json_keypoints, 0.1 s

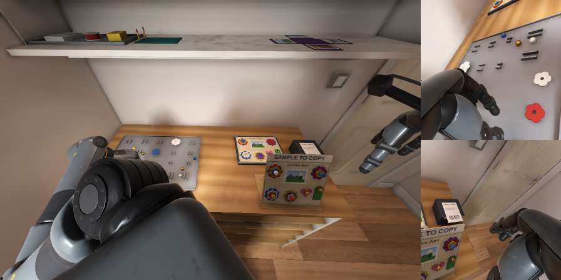R 505 13 390, 0 0 -100, 100 0 0, 96, tips 17 -13 122, 29 106 123, 6 107 125, -18 107 121. L 35 590 57, 0 1 -100, -99 -13 0, 7, tips 17 -30 124, 25 -62 125, 6 -44 75, -13 -40 66. Base. Head 54 44. Camera 98 66 625, 42 58 -70, 81 -59 0
{"right": {"points": [505.2, 12.8, 509.6, 447.2, 12.7, 389.7, 563.2, 12.8, 389.6], "thumb": [16.8, -12.7, 121.9], "index": [29.1, 106.0, 123.5], "middle": [5.6, 107.0, 124.6], "ring": [-18.0, 106.8, 121.1]}, "left": {"points": [35.0, 588.7, 177.3, 22.2, 587.8, 57.2, 48.7, 591.4, 57.4], "thumb": [16.5, -29.8, 123.7], "index": [24.9, -62.5, 125.2], "middle": [5.6, -43.6, 75.0], "ring": [-13.1, -40.3, 66.3]}, "base": [0.0, 0.0, 0.000], "head": [0.940, 0.775]}

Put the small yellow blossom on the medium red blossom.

{"right": {"points": [505.0, 12.8, 509.7, 447.0, 12.7, 389.7, 563.0, 12.7, 389.7]}, "left": {"points": [2.6, 596.7, 170.2, -10.7, 595.6, 50.1, 16.2, 599.2, 50.2], "thumb": [17.0, -29.2, 123.8], "index": [25.0, -62.4, 125.3], "middle": [5.6, -44.1, 74.3], "ring": [-13.3, -40.7, 66.6]}}
